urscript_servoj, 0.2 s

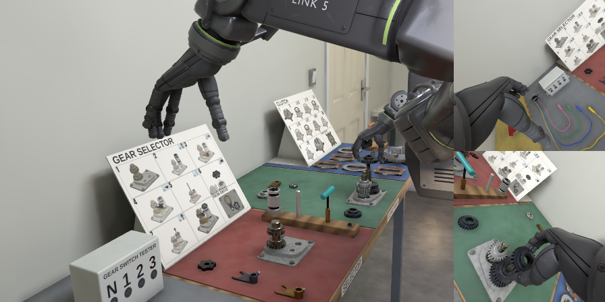R joints -46 52 53 123 80 -68 -18, 335 -449 130, 1 0 -100, 95 31 1, 47, tips 14 8 105, 20 68 105, 5 68 105, -8 36 47, -18 35 42. L joints 53 120 -29 116 113 -70 10, 347 449 397, 0 0 -100, -100 0 0, 81, tips 13 10 103, 18 -89 104, 3 -90 105, -11 -90 102, -24 -88 86. Torso joints 799. Base. Camera -10 921 514, 52 -82 -24, -85 -53 -6
servoj([-0.8014, 0.9069, 0.9335, 2.1429, 1.3936, -1.1914, -0.3223]) # right
rq_move(105) # right
set_thumb([0.014, 0.008, 0.105]) # right
set_index([0.020, 0.068, 0.105]) # right
set_middle([0.005, 0.068, 0.105]) # right
set_ring([-0.008, 0.036, 0.047]) # right
set_little([-0.018, 0.035, 0.042]) # right
servoj([0.9327, 2.0888, -0.5087, 2.0229, 1.9649, -1.2133, 0.1741]) # left
rq_move(0) # left
set_thumb([0.013, 0.010, 0.103]) # left
set_index([0.018, -0.089, 0.104]) # left
set_middle([0.003, -0.090, 0.105]) # left
set_ring([-0.011, -0.090, 0.102]) # left
set_little([-0.024, -0.088, 0.086]) # left
set_torso([0.799])
set_base([0.000, 0.000, 0.0000])

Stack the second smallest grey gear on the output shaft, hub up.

servoj([-0.7985, 0.8999, 0.8759, 2.1160, 1.3700, -1.1490, -0.3610]) # right
rq_move(151) # right
set_thumb([0.015, 0.032, 0.101]) # right
set_index([0.019, 0.056, 0.103]) # right
set_middle([0.005, 0.057, 0.102]) # right
set_ring([-0.008, 0.035, 0.047]) # right
set_little([-0.018, 0.036, 0.042]) # right
set_base([0.000, 0.000, 0.0001])
